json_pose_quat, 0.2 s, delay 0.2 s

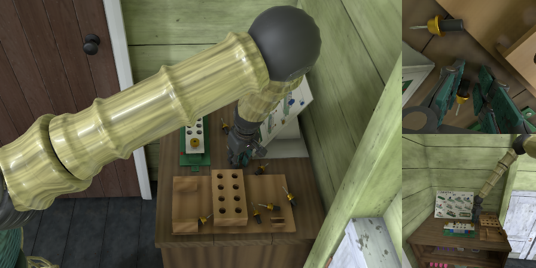R 630 -510 847, 7 8 -99, -73 69 1, 25. Base. Camera -162 -662 1852, 63 22 -74, 33 -94 0
{"arm": {"position": [0.630, -0.510, 0.847], "rotation": [0.048, -0.396, 0.917, 0.024], "gripper": 0.025}, "base": [0.000, 0.000, 0.000]}

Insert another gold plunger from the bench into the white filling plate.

{"arm": {"position": [0.629, -0.510, 0.836], "rotation": [0.048, -0.396, 0.917, 0.023]}}
